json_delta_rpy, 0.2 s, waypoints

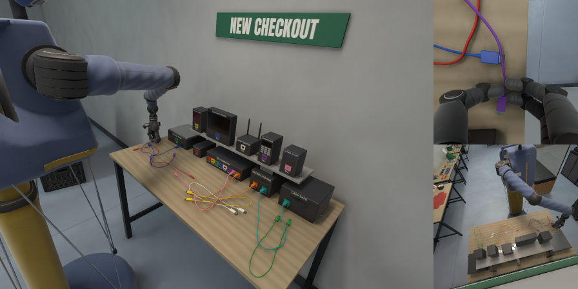R 729 307 2, 0 0 -100, 15 99 0, 2, tips 0 -14 158, 15 8 159, -15 12 160. Base. Camera -145 -1050 787, 68 58 -45, 67 -74 6

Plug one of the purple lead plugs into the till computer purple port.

{"arm": {"position": {"x": -0.3, "y": 0.6, "z": -0.3}, "grip": 0.00, "thumb": {"thumb_x": 0.0, "thumb_y": 3.2, "thumb_z": -2.1}, "index": {"index_x": 0.0, "index_y": -1.6, "index_z": -0.6}, "middle": {"middle_x": 0.0, "middle_y": -4.1, "middle_z": -1.5}}}
